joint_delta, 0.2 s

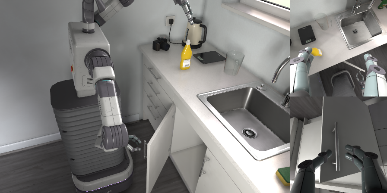R joints 2 66 -91 110 -60 -80 49, 220 -330 649, 79 -22 -57, 28 96 0, 32, tips 0 -25 145, 12 24 147, -12 24 147. L joints 135 -1 -89 49 -76 87 -62, 596 -132 1352, 47 -20 -86, -42 -91 -2, 126, tips 0 75 145, 12 -74 147, -12 -74 147. Torso joints 240. Camera -73 -1208 1736, 28 75 -60, 94 -35 1

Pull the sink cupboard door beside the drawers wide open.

R480568476551427505496509t500494500i500506500m500506500 L500500500499500500500500
